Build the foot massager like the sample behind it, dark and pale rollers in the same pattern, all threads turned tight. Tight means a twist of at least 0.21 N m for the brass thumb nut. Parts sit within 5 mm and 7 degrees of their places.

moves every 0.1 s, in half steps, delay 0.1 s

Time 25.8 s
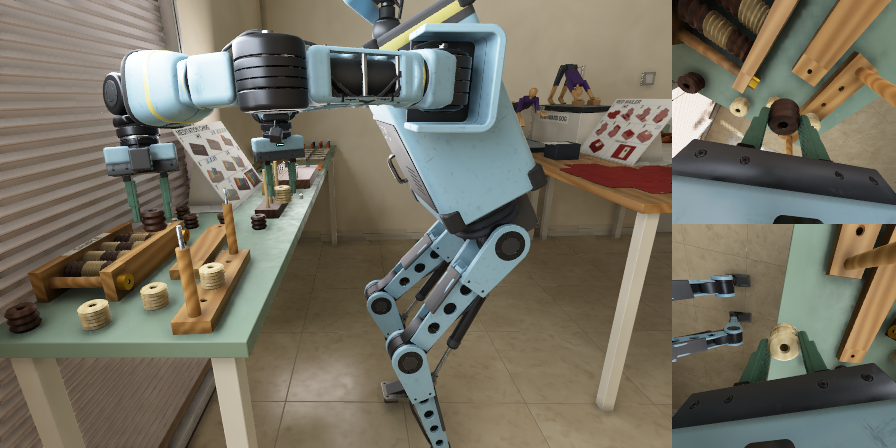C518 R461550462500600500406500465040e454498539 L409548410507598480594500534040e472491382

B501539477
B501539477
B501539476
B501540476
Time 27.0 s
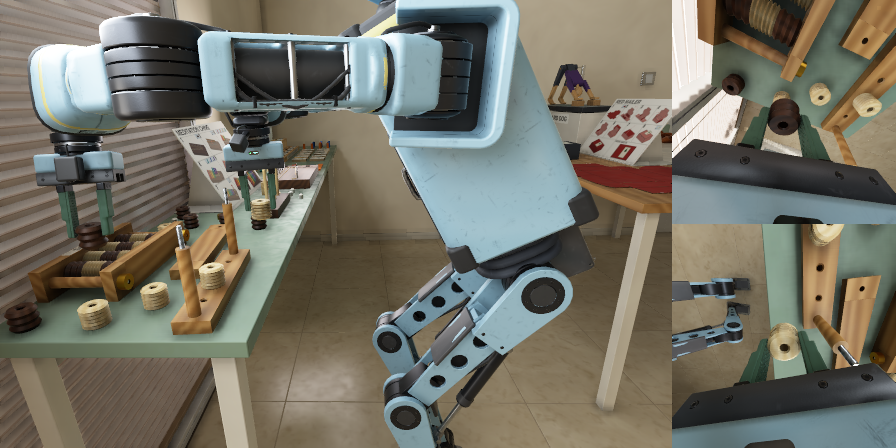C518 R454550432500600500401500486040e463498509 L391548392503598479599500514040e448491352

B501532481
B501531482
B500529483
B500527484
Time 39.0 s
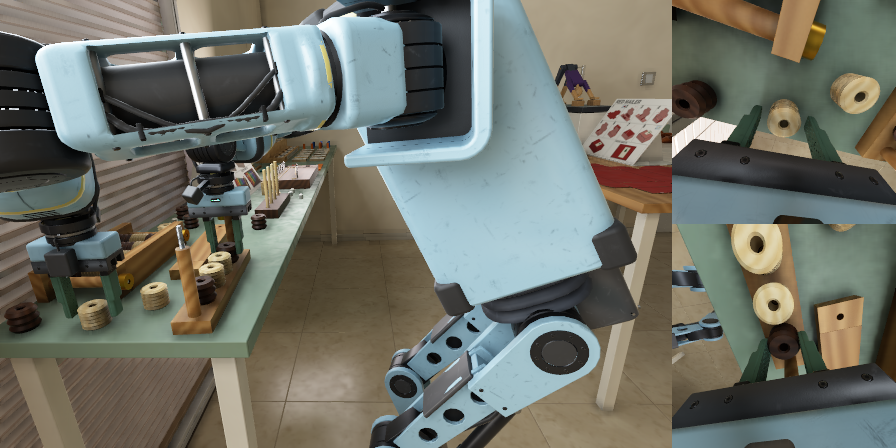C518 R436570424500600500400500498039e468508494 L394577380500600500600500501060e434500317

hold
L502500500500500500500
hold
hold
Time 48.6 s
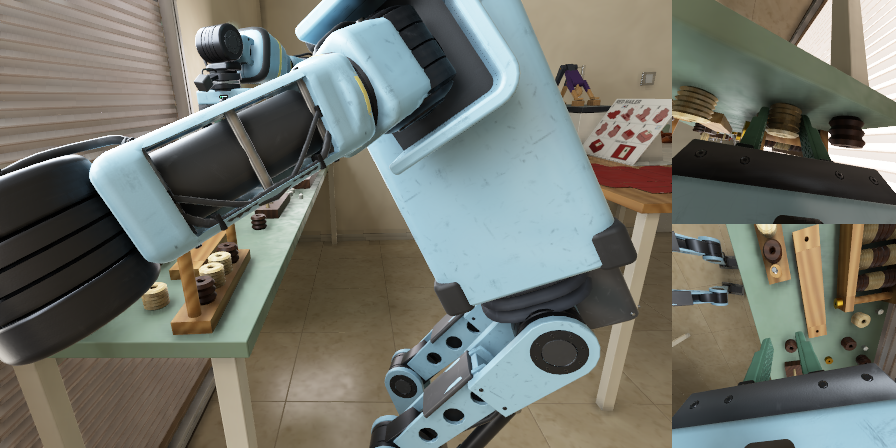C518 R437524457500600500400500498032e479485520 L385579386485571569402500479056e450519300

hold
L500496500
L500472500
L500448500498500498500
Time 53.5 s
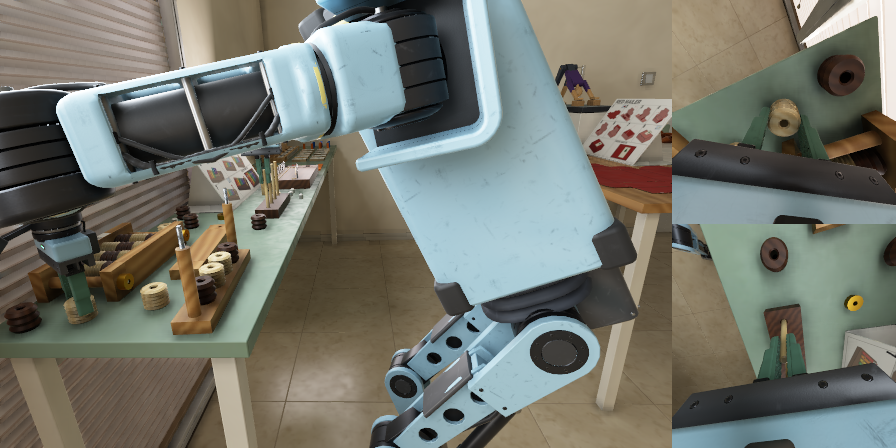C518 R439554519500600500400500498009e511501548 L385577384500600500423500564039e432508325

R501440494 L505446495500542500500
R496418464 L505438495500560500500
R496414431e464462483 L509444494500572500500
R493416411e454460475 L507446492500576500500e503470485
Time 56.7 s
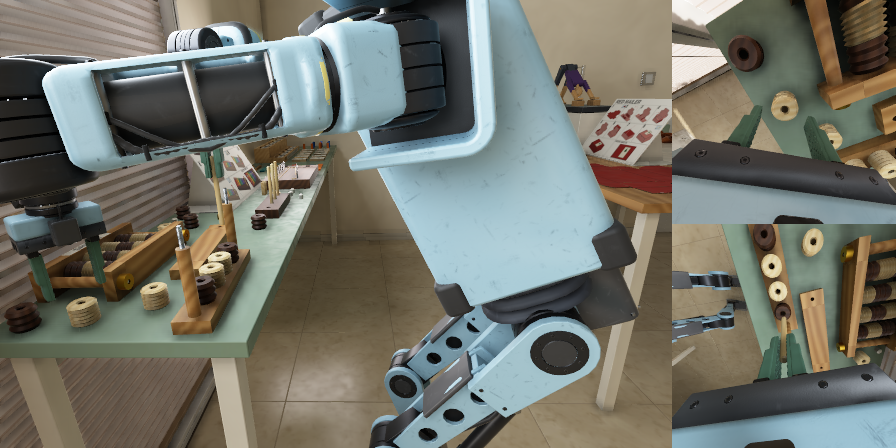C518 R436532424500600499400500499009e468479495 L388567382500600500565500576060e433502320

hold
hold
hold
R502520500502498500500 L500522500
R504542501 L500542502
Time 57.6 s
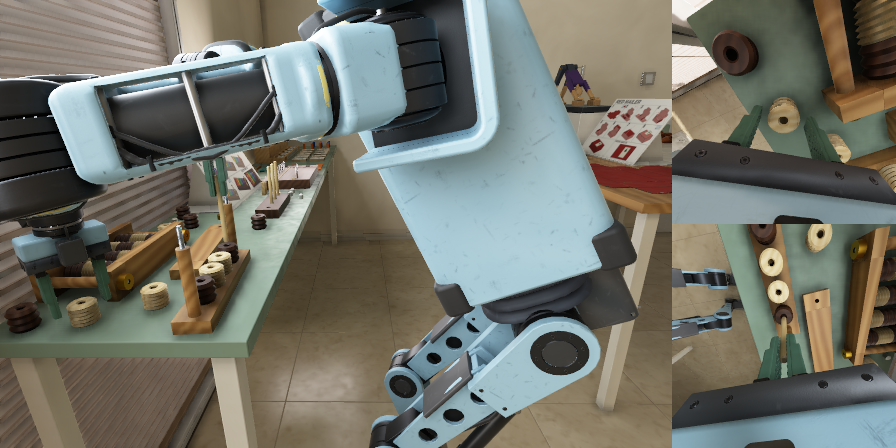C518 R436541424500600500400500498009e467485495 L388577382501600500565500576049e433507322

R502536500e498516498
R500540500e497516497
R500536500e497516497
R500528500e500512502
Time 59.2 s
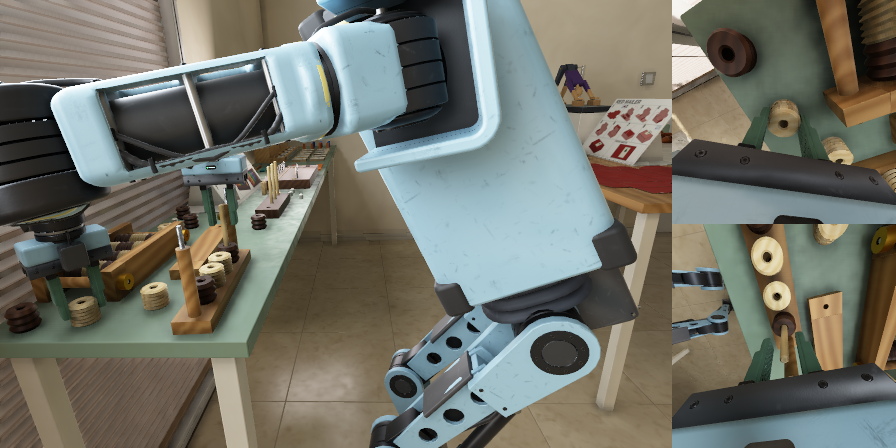C518 R436554424500600500400500499032e467491495 L388577382500600500565500576039e433507321

R500454500 L505452505500502500500
R501426516 L518422517500510500500
R503412544 L539404531500520500500e496456499
R502418577 L557398545500528500500e495452503
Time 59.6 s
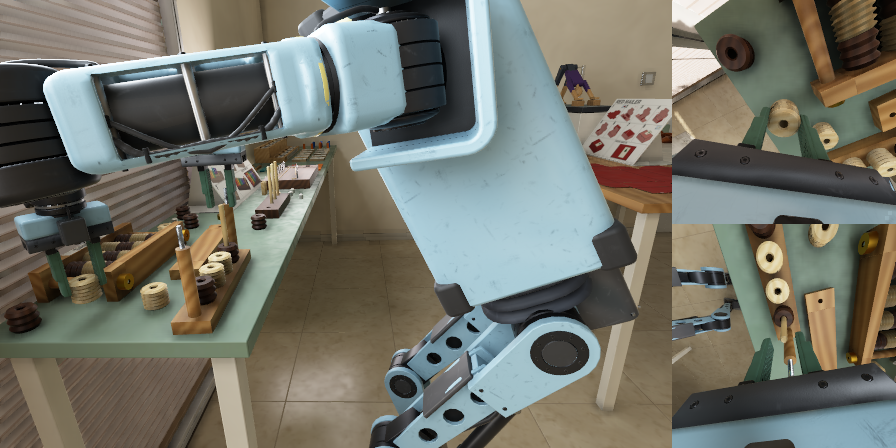C518 R437540428500600500400500498032e468484499 L392562386500600500571500571039e433500320

R502440606 L570404559500534500500
R503464622e549480594 L580418567500538498500
R504478626 L584424570500542498500
R505488628 L587432572500544498500
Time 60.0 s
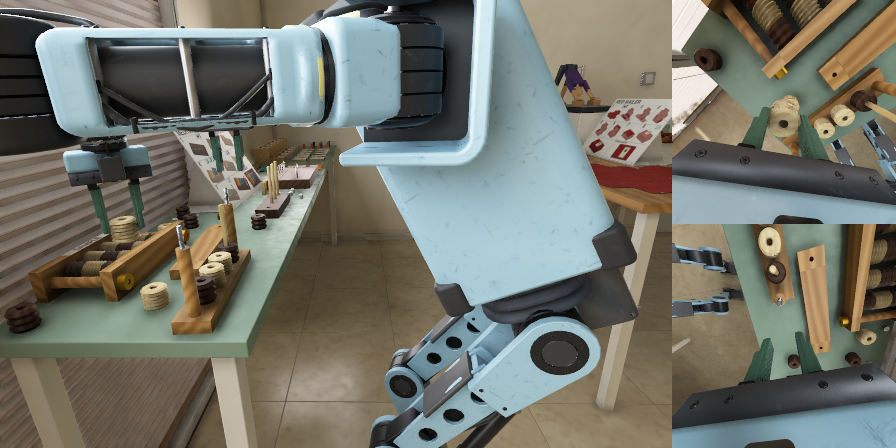C518 R437531453500600500400500498032e479479518 L409543399500600500588500548039e430492325

R505494630 L590438575500546500500
R505500630e567506576 L590448577500546500500e485468565
R505504630e567506567 L589458573500544498500e488468568
R507508629e568512561 L574474562500538498500
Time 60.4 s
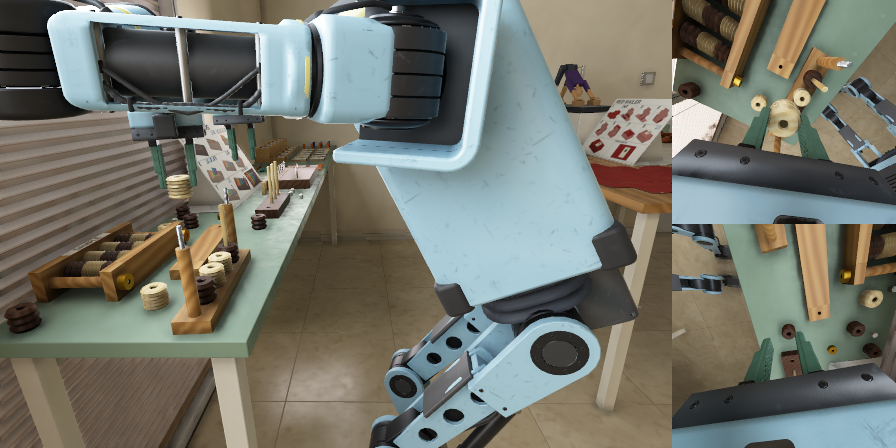C518 R438530481500600500400500498032e493481535 L428531416500600500599500516039e427486339

R507512629e567516553 L557494545500528500500
R505512628e562512544 L534504527500516500500
R504516626e559510537
R505524622 L500504502
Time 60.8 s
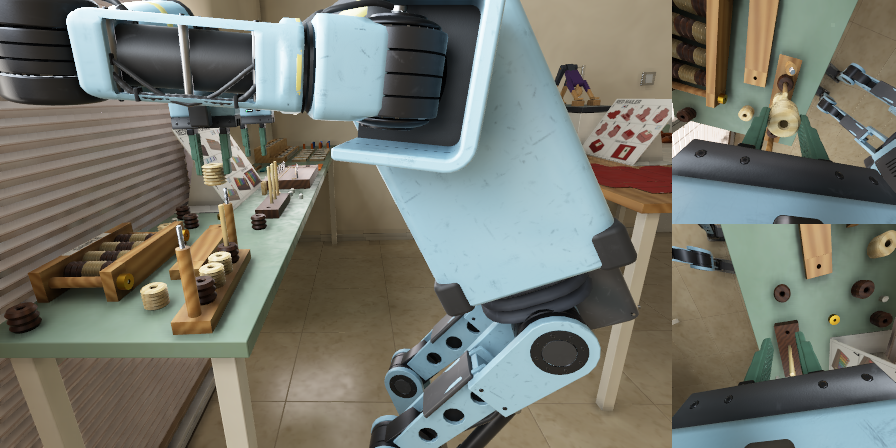C518 R439532506500600500400500498032e504483544 L436530422500600500600500502039e426484346

R506526613
R505528593
R504528565
R502520536
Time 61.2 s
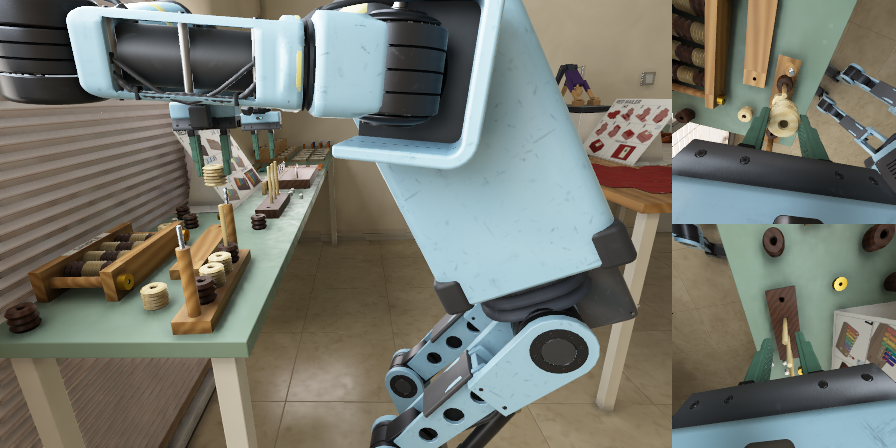C518 R439538528500600500400500498032e513487549 L436531422500600500600500502039e426484346

R499510515
hold
hold
R500498498500500498500
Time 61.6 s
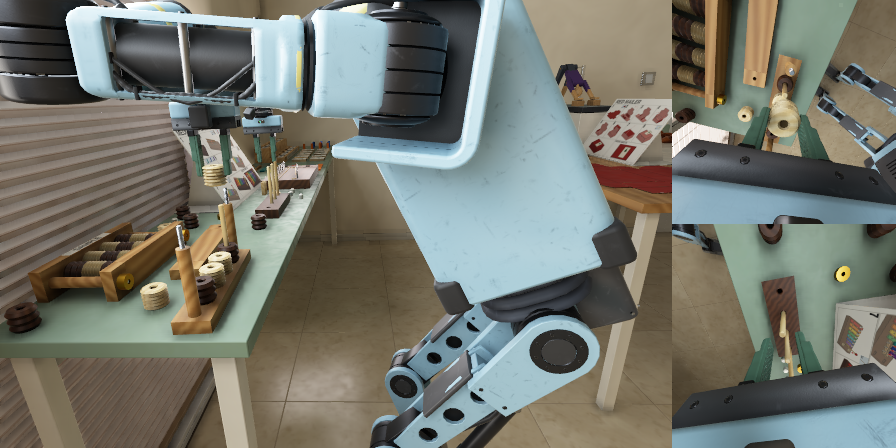C518 R439540532500600500400500498032e515489550 L436531422500600500600500502039e426484346

hold
R500500500
L502500500500502500500
hold
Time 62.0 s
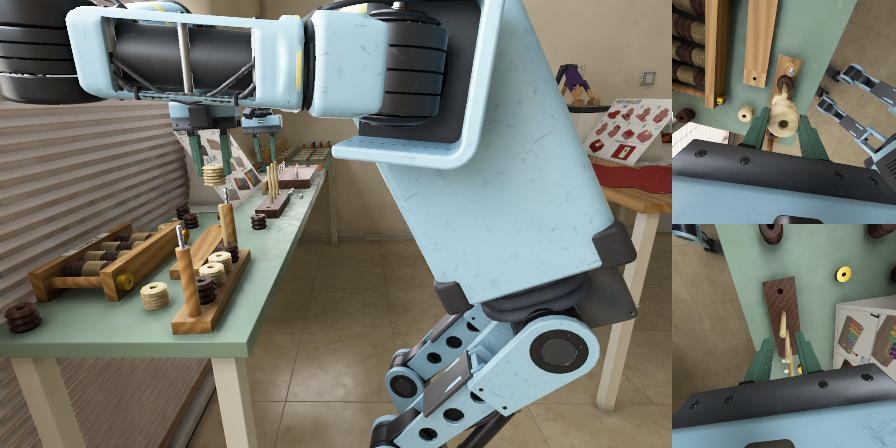C518 R439540532500600500400500498032e514489550 L436531422500600500600500501039e426484346

L500500500
R500510500 L499512504
R500526500 L499536513
R502542500 L499548515
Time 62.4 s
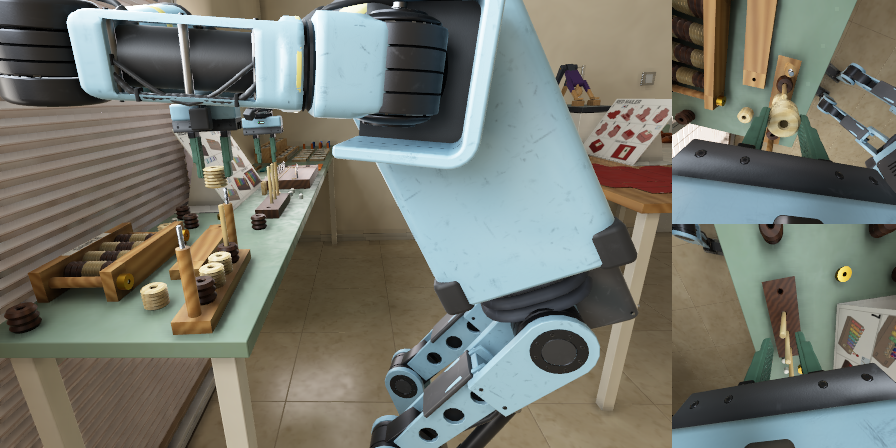C518 R439543532500600500400500498032e514490550 L436534423500600500600500501039e426486347

R502548500 L498542511
R502544498e498510500 L497532507
R502538498 L498528502
R500526500 L500536500
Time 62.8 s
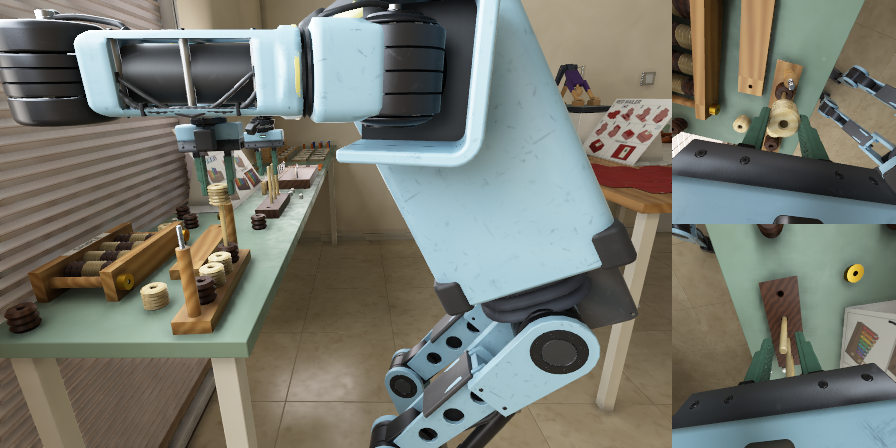C518 R440552531501600500400501498032e514492550 L436541425500600500600500501039e426490349

L500548500
L500560500
L502564500
L502562500
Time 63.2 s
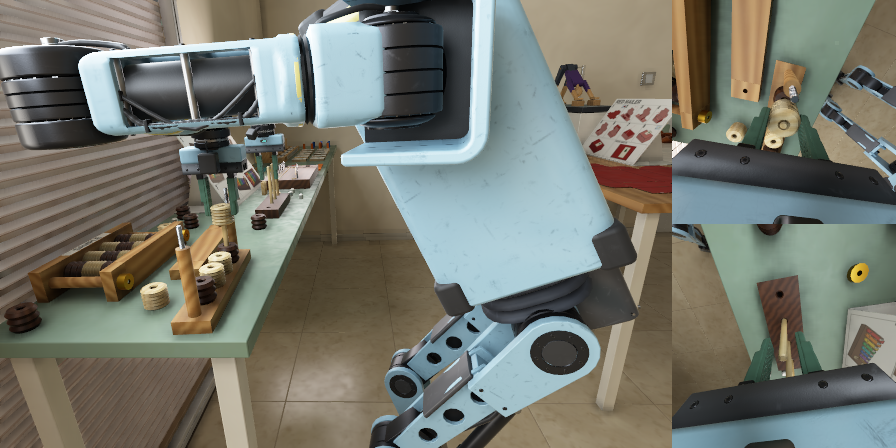C518 R440554531500600500400500498032e514493550 L436553425500600500600500501039e426496349

L500554500
L500538500
L500518500
hold
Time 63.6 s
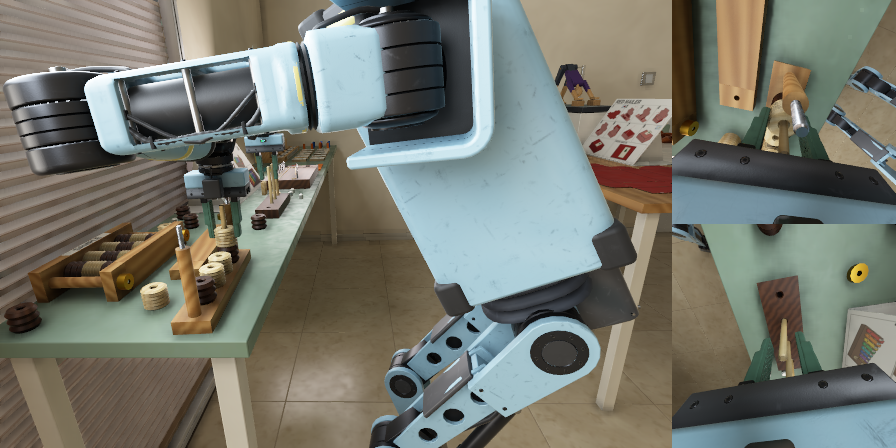C518 R440554531500600500400500498032e514493550 L436562425500600500600500501039e426502349

hold
R500502500500500500468
hold
R500500500
hold
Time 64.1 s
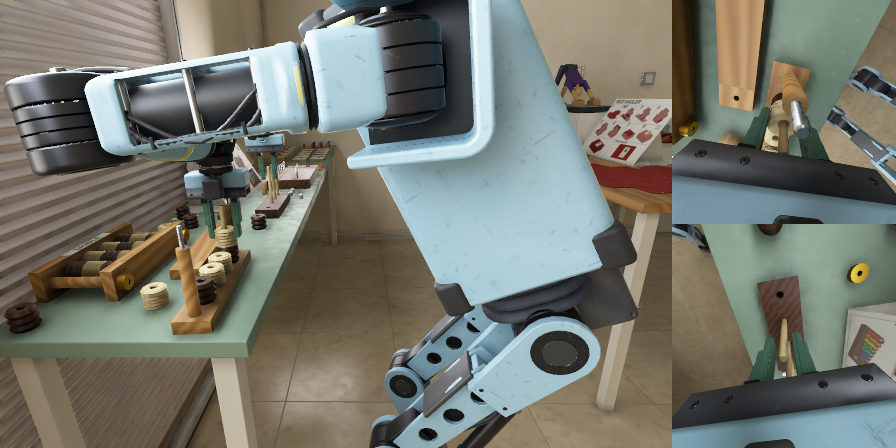C518 R440554531500600500400500498016e514493550 L436562425500600500600500501039e426502349

hold
hold
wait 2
L500502500500500500515
hold
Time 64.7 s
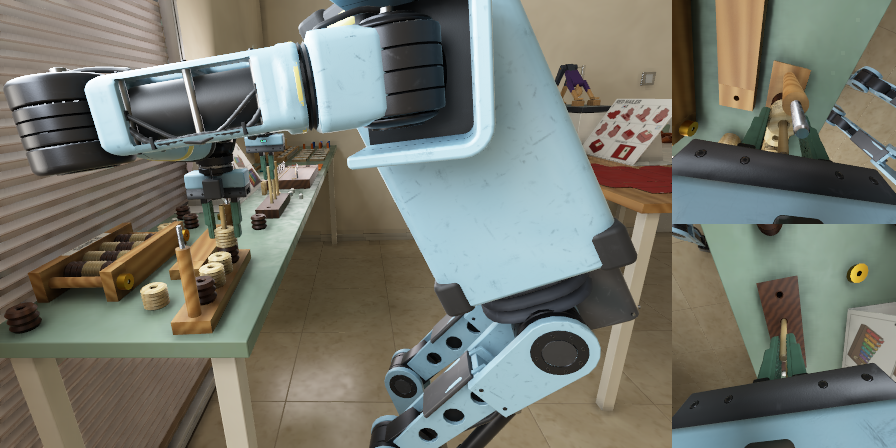C518 R440554531500600500400500498009e514493550 L436563425500600500600500501044e426502349

hold
hold
R500484500 L500482500
R500456498 L500452500
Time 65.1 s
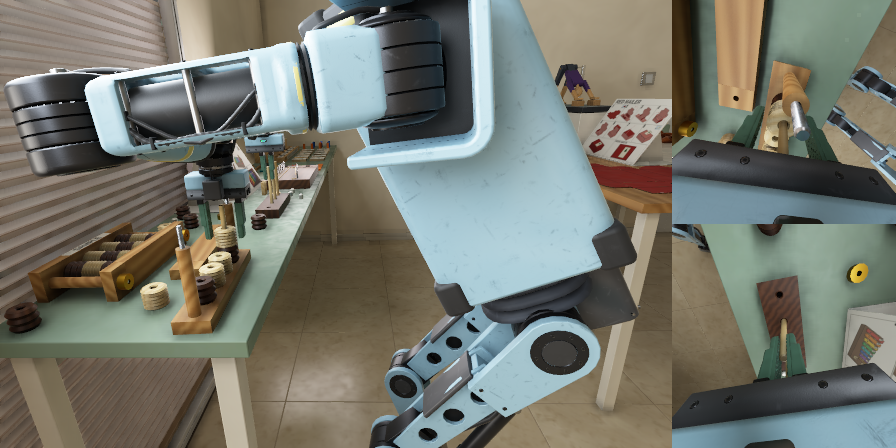C518 R440554531500600500400500498009e514493550 L436563425500600500600500501054e426503349

R499432476 L491422494
R497424437 L473400481e499442478
R494426405 L447406464500502500500
R493432391e458464476 L419432448500504500500
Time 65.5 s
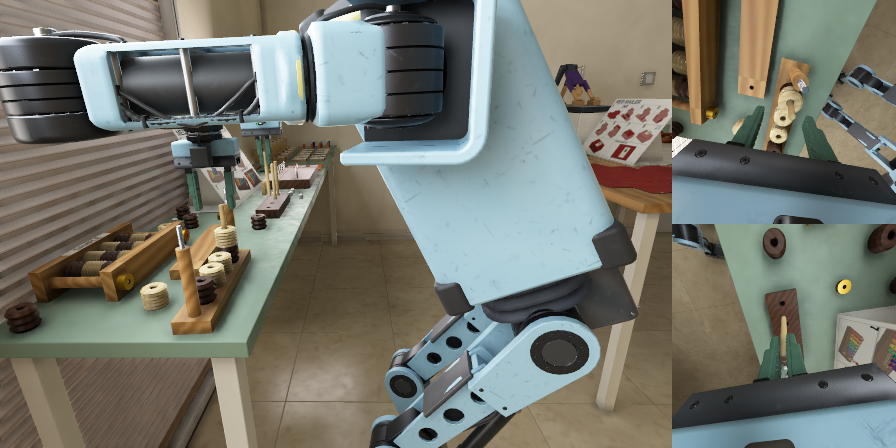C518 R439537520500600500400500498009e511487548 L430542421500600500600500500054e426491344

R494440387500502500500e453466471 L402466435500506498506
R494444385e450466466 L395494430500506500500
R496448384e444468459 L393516431500506500500
R494450383e443464451 L396532432500506500500
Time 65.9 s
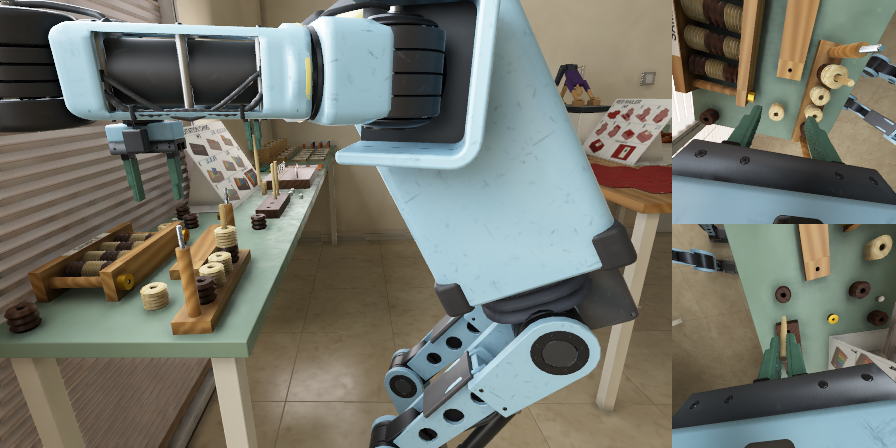C518 R439525495500600501400500499009e500480541 L408539407501600500600499496060e428491332

R493454381 L398544432498506500500
R495456380 L398548434498506502500
R495460378 L400556435500504502500
R495464378e445468424 L405562438500504502500
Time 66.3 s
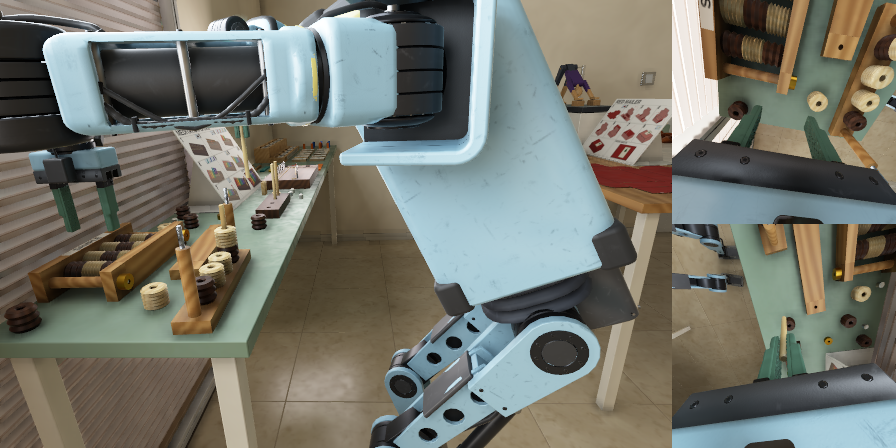C518 R438516472500600501400500499009e490474531 L389548394501600500600499492060e429494329

R496470376e450464417 L410566441500506502500
R496476374 L417566448
R494484375498500502500 L434560459498504502500
R494498375 L457552472
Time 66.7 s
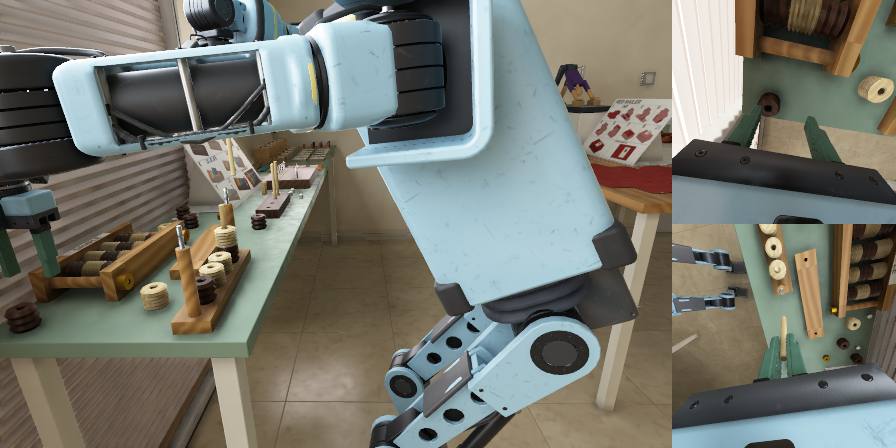C518 R437510441500600501400500499009e476467507 L369563380501600500599499489060e429501333

R497516378e465496403 L477534488
R497538382e469506402 L491516498
R498562402e472526418 L498504500
R498582431e478540445
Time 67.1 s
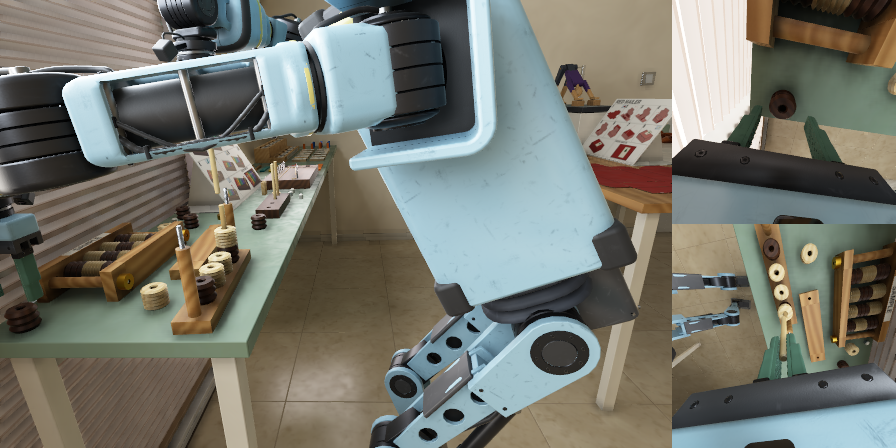C518 R437516418500600501400500499009e470467490 L366568378500600500599500488060e428503335

R498584462e483542469
R499566484e489534488
R499542496e493522497
R500520500e498508500
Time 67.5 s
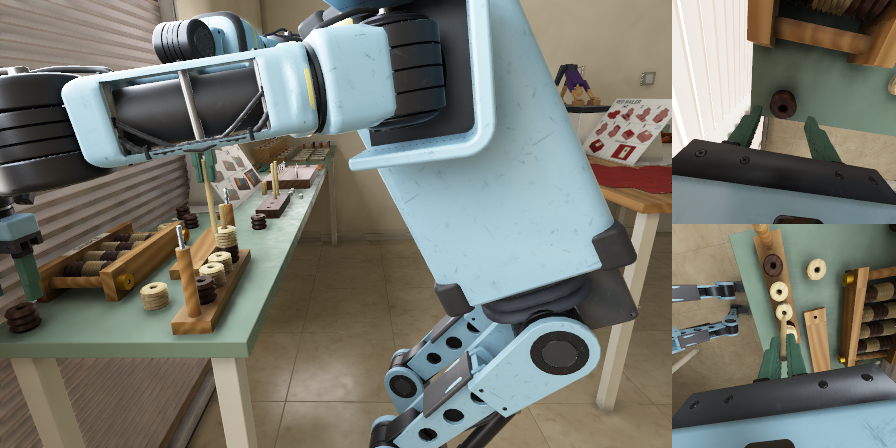C518 R437531411500600500400500499009e466475482 L365568378500600500599500488060e428503334

hold
hold
hold
hold
R500520502 L498520502
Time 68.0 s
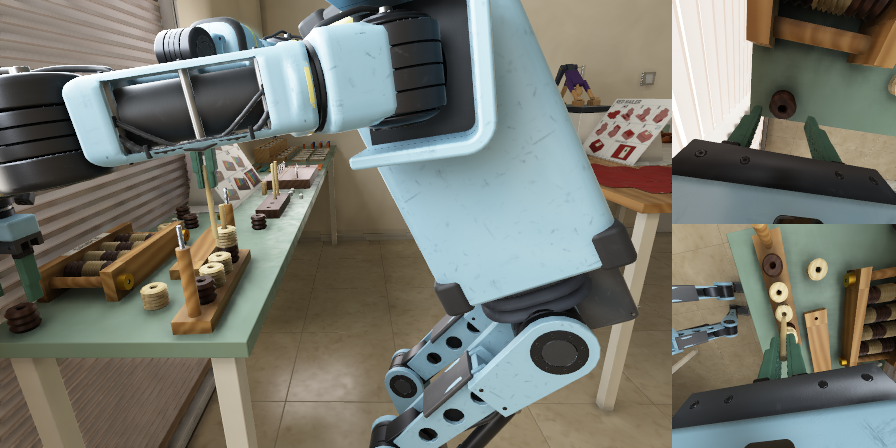C518 R437533411500600500400500499009e466476482 L366568378500600500599500488060e428503335

R501540504500498500500 L497540505
R501542504 L499546504
R500534502 L498536502500500500469
R500530500 L500520500
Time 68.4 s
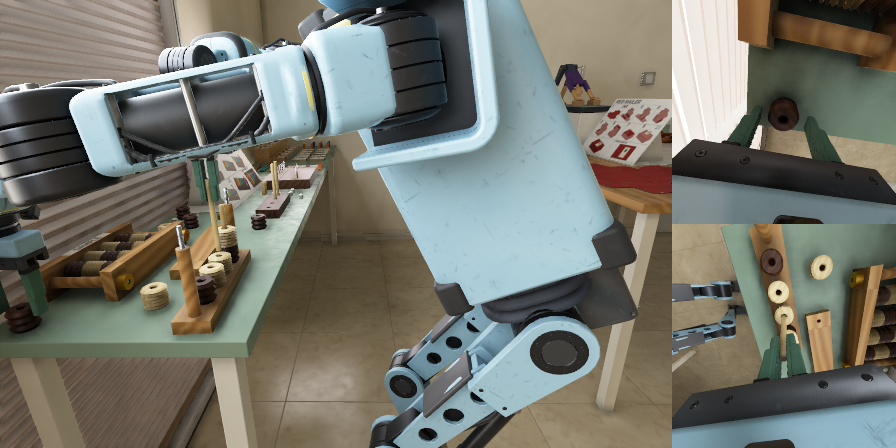C518 R437541411500600500400500498009e465481483 L365576379500600500599500488055e428507337

R500530500 L500508500
R500534500
R500540500
R500536500
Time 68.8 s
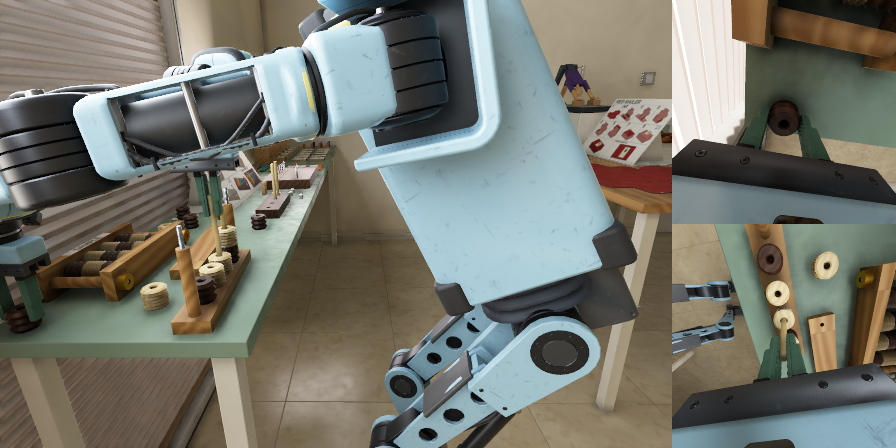C518 R437548411500600500400500498009e465485483 L365577379500600500599500488040e428508338

R500528500e500504498
R500524500e500502498
R502524502e498512498
R500514502502500500500
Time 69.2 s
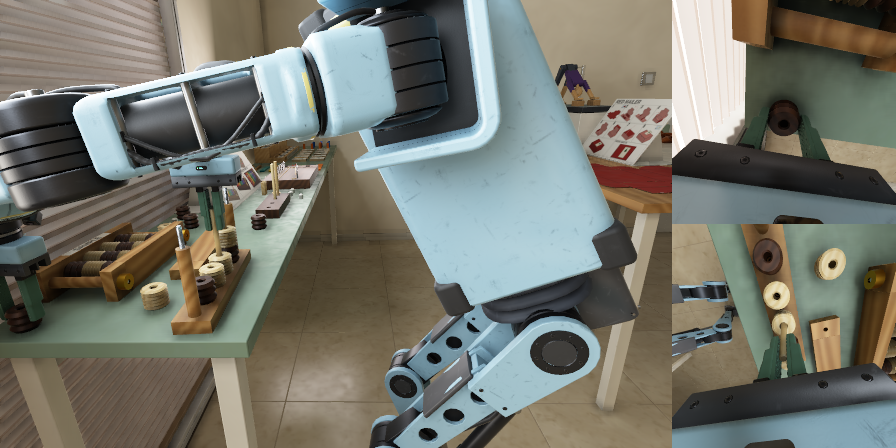C518 R437553411500600500400500499009e465486483 L365577379500600500599500488040e428508338

R500504500
hold
R500502502500500500500
hold
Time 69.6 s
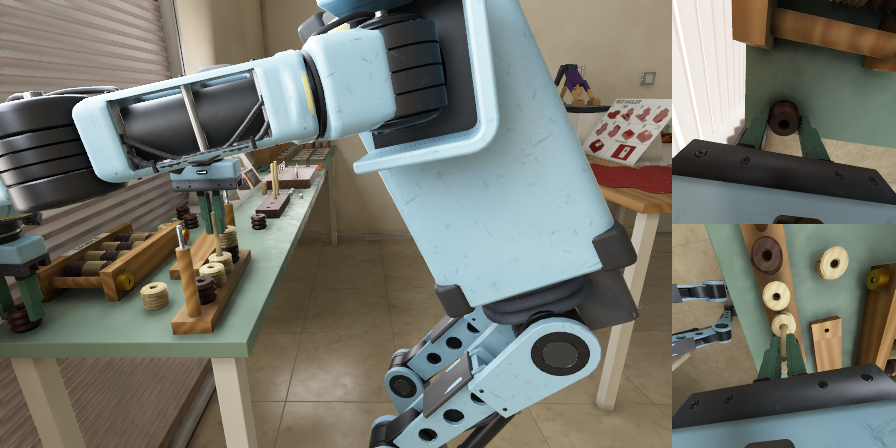C518 R437554411500600500400500498009e464487482 L365577379500600500599500488040e428508337

hold
R500502500502500500523
hold
hold
